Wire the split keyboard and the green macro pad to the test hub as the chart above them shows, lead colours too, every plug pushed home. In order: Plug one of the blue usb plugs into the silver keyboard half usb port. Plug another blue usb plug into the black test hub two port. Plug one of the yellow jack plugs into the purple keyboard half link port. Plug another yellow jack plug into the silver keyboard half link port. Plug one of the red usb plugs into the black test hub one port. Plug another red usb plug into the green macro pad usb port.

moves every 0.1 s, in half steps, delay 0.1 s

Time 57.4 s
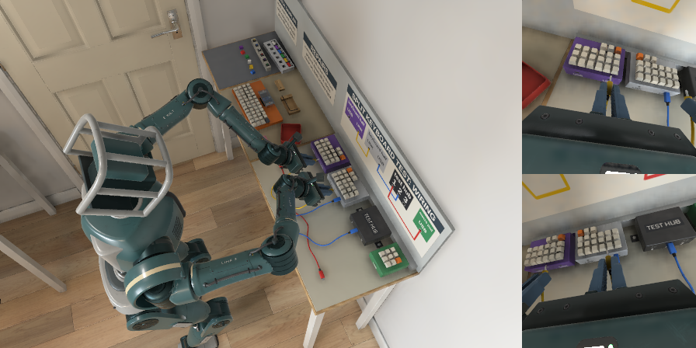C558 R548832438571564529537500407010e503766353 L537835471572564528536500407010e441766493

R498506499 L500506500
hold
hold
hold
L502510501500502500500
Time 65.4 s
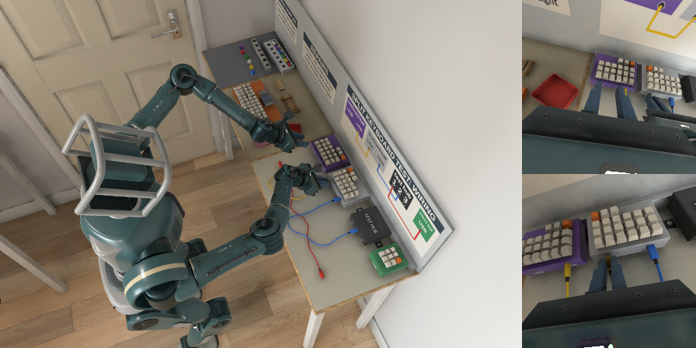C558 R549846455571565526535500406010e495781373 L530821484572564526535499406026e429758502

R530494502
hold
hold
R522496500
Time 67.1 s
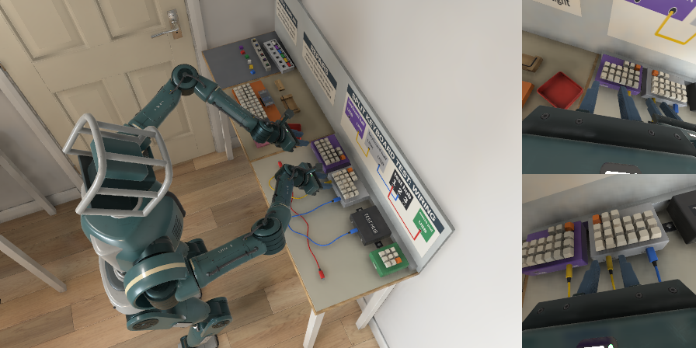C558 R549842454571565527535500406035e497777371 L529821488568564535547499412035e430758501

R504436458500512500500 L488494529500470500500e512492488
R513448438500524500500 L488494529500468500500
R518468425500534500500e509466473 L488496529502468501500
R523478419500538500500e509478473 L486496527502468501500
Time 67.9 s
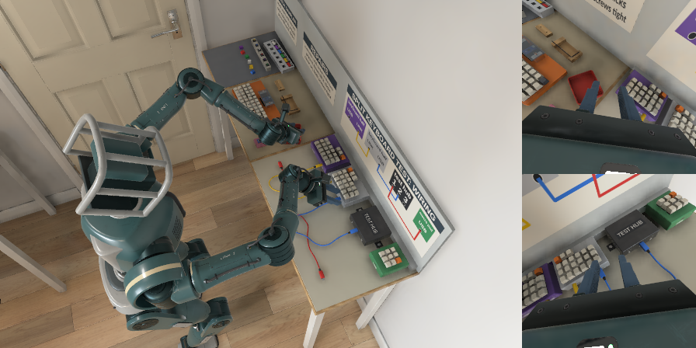C558 R556827425576565494492501400035e501765358 L524819499545565562581500442035e437757495

R516484431497538501500 L493496510500468500500
R513484434500538500500 L493496506502470501500
R510484439500538500500 L495496502502470501500
R509482443500540500500 L496496500500468500500
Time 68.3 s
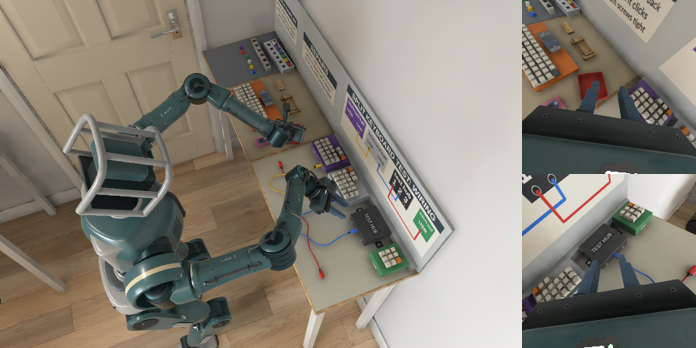C558 R559824411571565473465500406035e502765356 L523819500529564571593500462035e442759490

R507484447500540500500 L499494497500468500500
R506484450498538499500e497496507 L498494495500468500500
R502484453498536499500e497496507 L499496493500470500500
R501484457500536500500e498498510 L499496493502472501500
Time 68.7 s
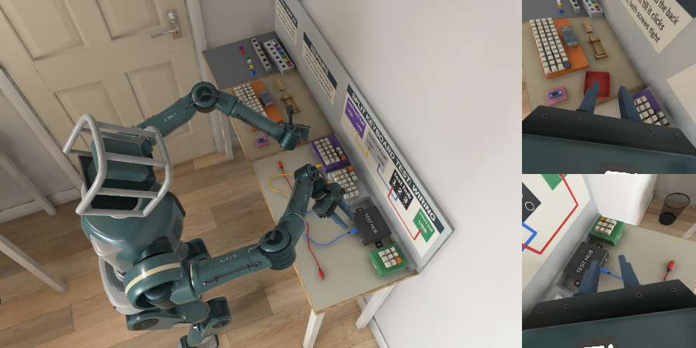C558 R560820400561564454440500420035e502764357 L522818499512565575599500485035e448761482

R502486460500534500500 L499496493502474501500
R502488468500528500500 L498498495500480500500
R500492478500518500500 L499498497500486500500
R500496489500510500500
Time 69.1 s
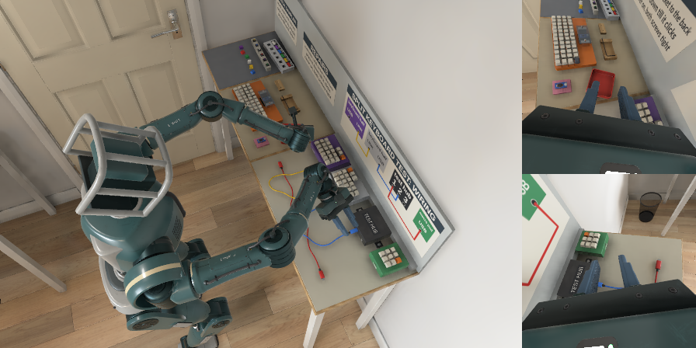C558 R561818393550565443425500434035e501765358 L522817498500564576600500500035e452764476

R500498496 L498500499500498500500
hold
hold
hold
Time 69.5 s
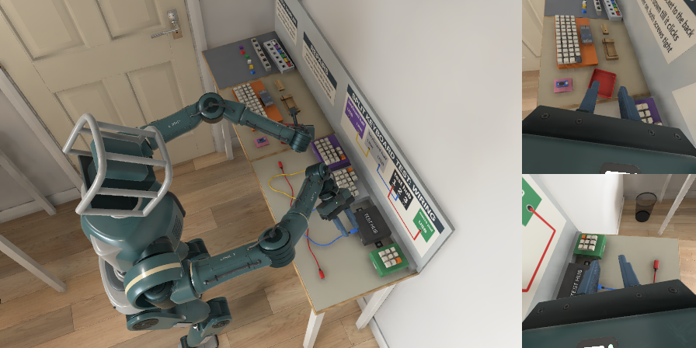C558 R560817393549565442424500435035e501765358 L522817498499564576600500501035e452764476

hold
L502500501
hold
L502500501
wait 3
B496500498
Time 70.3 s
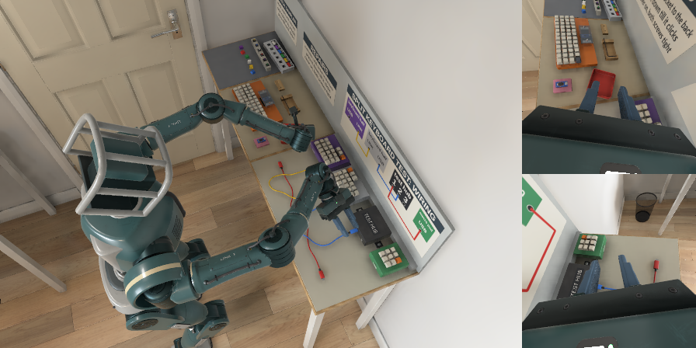C558 R560817393549565442424500435035e501765358 L522817498499564576600500501035e453764476

B484501493
B468501486
B454502480
B448503478
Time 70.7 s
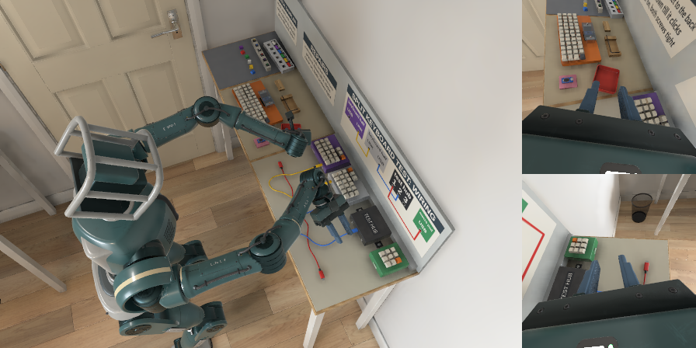C558 R550818383547565440421500438035e489765350 L515817490501565576600501498035e445764470

B450503479
B460502483
B476501489
hold
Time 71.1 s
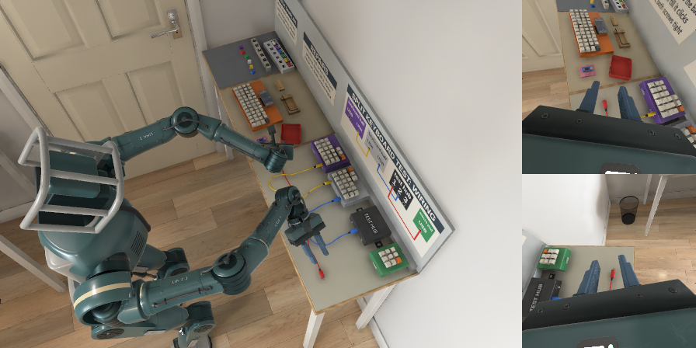C558 R532817369544565438418500442035e471765340 L503816477506564576600500492035e433764461

hold
hold
hold
hold
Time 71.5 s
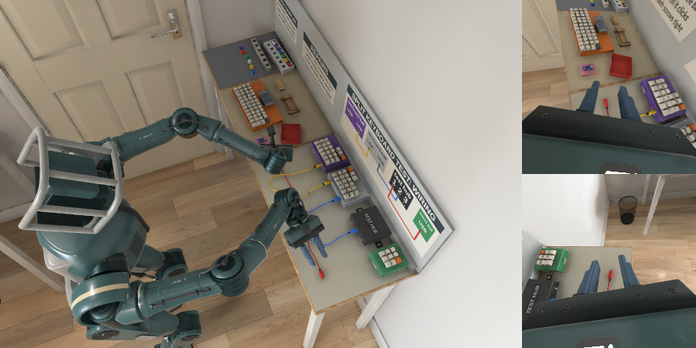C558 R533817369544565438418500442035e472765340 L504817478506564576600500492035e433764461

hold
hold
R506516500 L506518502
R514536502 L511536504
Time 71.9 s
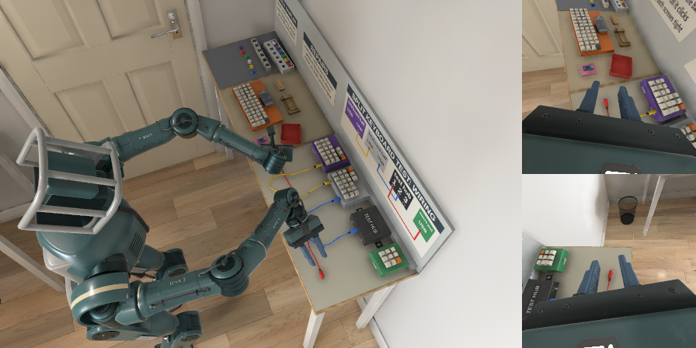C558 R534818369544565438418500442035e471765340 L505818478506564576600500492035e433765461

R522562503 L517560506
R526574504 L519572506
R518564504 L513564504
R508544502 L506546502
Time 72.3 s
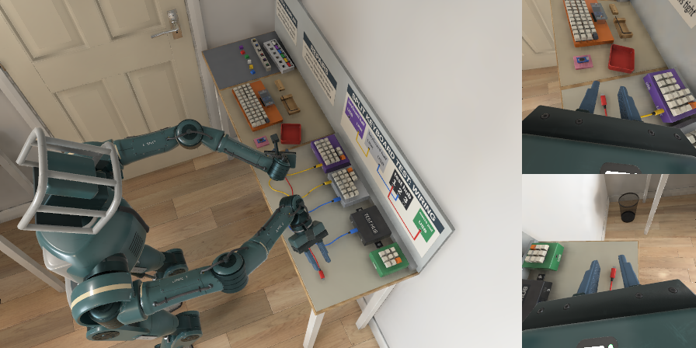C558 R538832370544565438418500442035e470775346 L508832479505565576600501493035e436775456

R500522500 L500522500
hold
R500500500 L500500500
hold
hold
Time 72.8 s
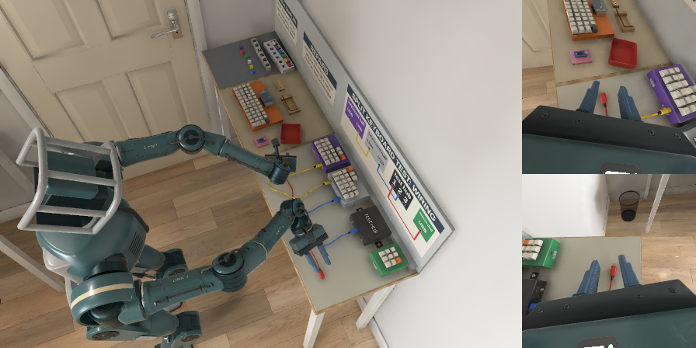C558 R538835370544565438418500442035e470777347 L508835479506564576600500492035e436777455

hold
R501514496 L500514500
R504530495 L497530501
R504548495498500499500 L497546501
R503556499 L498554499
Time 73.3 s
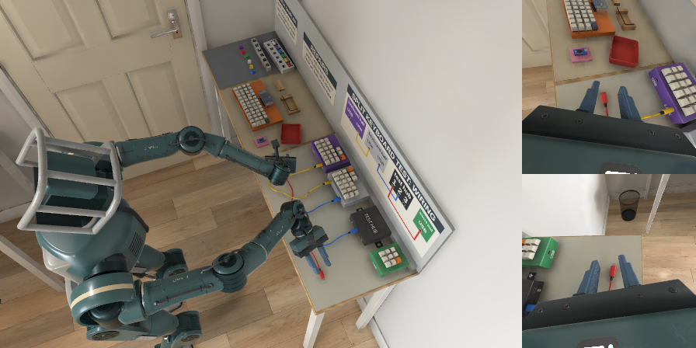C558 R539839369544565438418500442035e470781348 L508839479505565576600500493035e436781454

R501552498 L498550499
R501542498 L500540500
R500530500 L500530500
R500520500 L501522498
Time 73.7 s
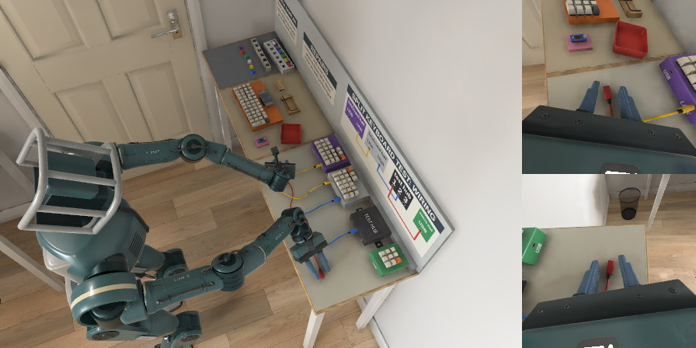C558 R539849369544564437418500442035e468788351 L508848479505564576600500493035e436787451

R500510500 L500510500
hold
hold
R500510500501500503466 L500508500499500502466
